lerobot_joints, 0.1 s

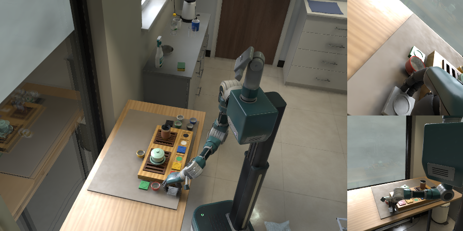R joints 0 5 -46 99 -32 -84 73, 398 15 28, 1 0 -100, 90 -44 1, 46, tips 15 16 124, 23 77 125, 6 77 125, -10 40 60, -21 40 55. Torso joints 813. Base. Camera 703 1066 1538, -20 -73 -66, -97 23 4
{"j1.pos": 0.2, "j2.pos": 5.5, "j3.pos": -46.3, "j4.pos": 99.0, "j5.pos": -31.8, "j6.pos": -84.0, "j7.pos": 73.4, "grip.pos": 48, "thumb_x.pos": 15.1, "thumb_y.pos": 15.8, "thumb_z.pos": 124.5, "index_x.pos": 23.4, "index_y.pos": 76.9, "index_z.pos": 125.2, "middle_x.pos": 5.8, "middle_y.pos": 77.0, "middle_z.pos": 125.2, "ring_x.pos": -9.5, "ring_y.pos": 40.1, "ring_z.pos": 60.4, "little_x.pos": -20.9, "little_y.pos": 39.6, "little_z.pos": 54.9, "t1.pos": 813.4, "forward.pos": 0.0, "left.pos": 0.0, "turn_left.pos": 0.0}

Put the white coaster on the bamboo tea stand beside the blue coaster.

{"j1.pos": 0.2, "j2.pos": 5.3, "j3.pos": -46.3, "j4.pos": 99.9, "j5.pos": -31.9, "j6.pos": -84.9, "j7.pos": 72.8, "grip.pos": 33, "thumb_x.pos": 17.1, "thumb_y.pos": 42.9, "thumb_z.pos": 118.0, "index_x.pos": 22.4, "index_y.pos": 63.0, "index_z.pos": 122.8, "middle_x.pos": 5.4, "middle_y.pos": 62.4, "middle_z.pos": 121.2, "ring_x.pos": -9.5, "ring_y.pos": 40.6, "ring_z.pos": 57.7, "little_x.pos": -20.7, "little_y.pos": 39.8, "little_z.pos": 53.6, "t1.pos": 813.5, "forward.pos": -0.1, "left.pos": -0.1, "turn_left.pos": 0.0}
